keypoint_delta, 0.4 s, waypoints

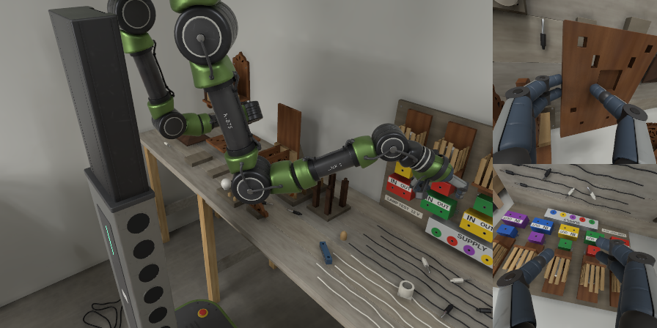R 494 556 801, 52 79 30, -73 24 64, 63, tips 0 -41 145, 12 39 146, -12 39 146. L -65 749 1493, -15 96 24, -57 -28 77, 40, tips 0 31 145, 12 -25 146, -12 -26 146. Base. Camera 1711, -1 50 87, 100 3 0

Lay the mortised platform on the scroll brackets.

R500500500504499496497501502t500500501i500501501m500501501 L645473414510503490495495512t500468487i500523493m500523492 B500500500
